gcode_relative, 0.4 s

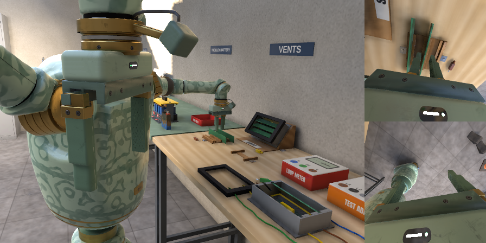R 351 -449 323, 0 0 -100, 0 -100 0, 110. L 275 701 69, 0 1 -100, -78 -63 0, 22. Base. Camera 517 -727 443, -29 93 -23, 95 30 2

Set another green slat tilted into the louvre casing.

T2 G91 G1 X-0.1 Y-0.1 Z-25.4
